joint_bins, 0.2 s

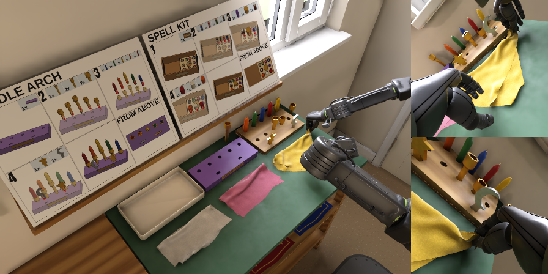R joints 99 32 -121 88 58 -47 77, 627 -148 30, 0 0 -100, 100 0 0, 0, tips 12 38 104, 18 43 106, 3 41 107, -11 38 102, -24 40 92. L joints 109 16 -125 114 54 -64 113, 489 19 53, 0 0 -100, -100 -2 0, 38, tips 12 -14 105, 18 -65 105, 3 -65 105, -11 -65 102, -24 -67 92. Torso joints 649. Base. Camera 120 905 1091, 53 -45 -72, -65 -76 0

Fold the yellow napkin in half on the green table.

128 128 128 128 128 128 128 0 128 128 128 128 128 128 128 128 128 128 128 128 128 128 128 128 131 127 130 125 130 126 146 128 132 128 129 125 127 128 124 128 128 124 128 128 125 128 128 128 128 128
